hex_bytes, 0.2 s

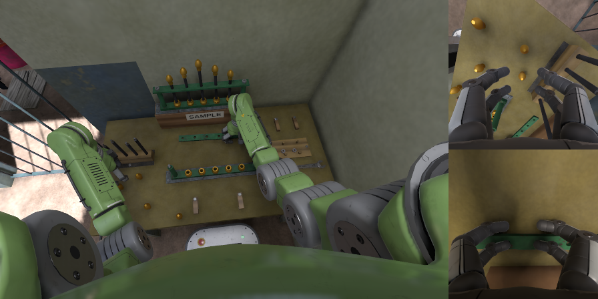R 60 842 458, 0 100 1, -99 0 -10, 40, tips 18 -28 130, 18 28 131, -18 24 130, -18 -30 131. L -390 716 249, 0 100 0, -57 0 82, 46, tips 18 31 147, 18 -31 147, -18 -30 147, -18 30 147. Base. Camera 844, 0 90 43, 100 0 0

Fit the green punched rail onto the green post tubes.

800800800800800800ADD80080080080080080080081F7FF80080F7FB7FC7FF7FF800800800A40800800800800800800800800800800800800800800800
